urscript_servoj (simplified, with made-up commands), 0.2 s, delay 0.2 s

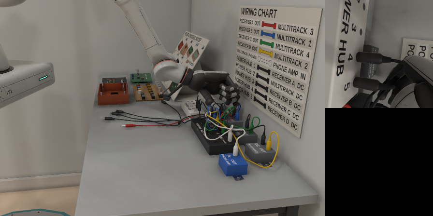R joints -32 62 88 -156 47 84, 795 294 48, 69 -47 -55, 59 80 6, 5, tips 25 48 154, 25 86 156, 9 62 104, -14 57 93, -31 56 80. Torso joints 589. Base. Camera 754 -726 422, -20 92 -34, 98 21 0
servoj([-0.5504, 1.0839, 1.5353, -2.7246, 0.8203, 1.4610])
rq_move(246)
set_thumb([0.025, 0.048, 0.154])
set_index([0.025, 0.086, 0.156])
set_middle([0.009, 0.062, 0.104])
set_ring([-0.014, 0.057, 0.093])
set_little([-0.031, 0.056, 0.080])
set_torso([0.589])
set_base([0.000, 0.000, 0.0000])

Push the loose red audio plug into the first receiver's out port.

servoj([-0.5939, 0.8533, 1.6824, -2.4127, 0.6555, 1.2322])
rq_move(247)
set_thumb([0.024, 0.047, 0.154])
set_index([0.024, 0.086, 0.156])
set_ring([-0.014, 0.058, 0.094])
set_little([-0.031, 0.056, 0.084])
set_base([0.000, 0.000, -0.0003])
